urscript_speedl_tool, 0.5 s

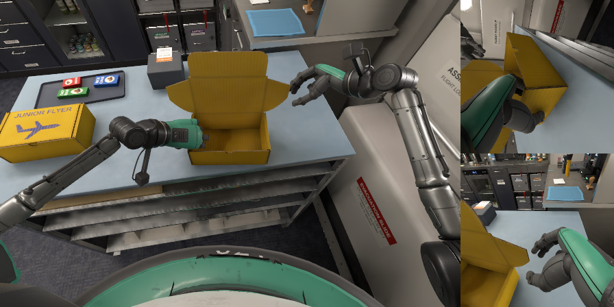R 173 409 447, -64 77 3, 2 -2 100, 34, tips 15 23 124, 24 71 126, 6 72 125, -10 40 66, -21 39 60. L -109 524 382, -1 80 59, -100 -3 2, 4, tips 13 -37 123, 23 -56 123, 5 -55 123, -10 -43 54, -22 -42 51. Base. Head 4 56. Camera 558, 0 84 54, 100 0 0

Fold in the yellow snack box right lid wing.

speedl(in_tool([0.024, 0.002, 0.065, -0.01, 0.01, 0.00]), a=5) # right
rq_move(191) # right
set_thumb([0.000, 0.008, 0.000]) # right
set_index([0.000, -0.012, 0.000]) # right
set_middle([0.000, -0.011, 0.000]) # right
set_ring([0.000, 0.000, 0.000]) # right
set_little([0.000, 0.000, 0.000]) # right
speedl(in_tool([0.000, 0.000, 0.000, 0.00, 0.00, 0.00]), a=5) # left
rq_move(254) # left
set_thumb([0.000, 0.000, 0.000]) # left
set_index([0.000, 0.000, 0.000]) # left
set_middle([0.000, 0.000, 0.000]) # left
set_ring([0.000, 0.000, 0.000]) # left
set_little([0.000, 0.000, 0.000]) # left
set_base([0.000, 0.000, 0.000])
set_head([0.00, 0.00])
